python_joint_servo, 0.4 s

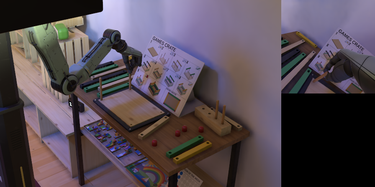R joints -13 11 105 -9 -80 13, 632 117 142, 1 0 -100, 100 -2 1, 0, tips 11 47 150, 29 65 151, 8 54 85, -14 51 75. Torso joints 745. Base. Camera -604 -1616 1289, 51 68 -52, 80 -60 0
arm.servo_j([-0.230, 0.197, 1.835, -0.154, -1.398, 0.224])
arm.gripper.move(0.000)
arm.move_thumb(0.011, 0.047, 0.150)
arm.move_index(0.029, 0.065, 0.151)
arm.move_middle(0.008, 0.054, 0.085)
arm.move_ring(-0.014, 0.051, 0.075)
torso.move(0.745)
base.move(0.000, 0.000, 0.000)

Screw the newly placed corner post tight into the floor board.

arm.servo_j([-0.233, 0.197, 1.835, -0.156, -1.400, 0.225])
arm.move_thumb(0.022, 0.052, 0.147)
arm.move_index(0.022, 0.059, 0.147)
arm.move_middle(0.008, 0.053, 0.085)
arm.move_ring(-0.013, 0.051, 0.074)
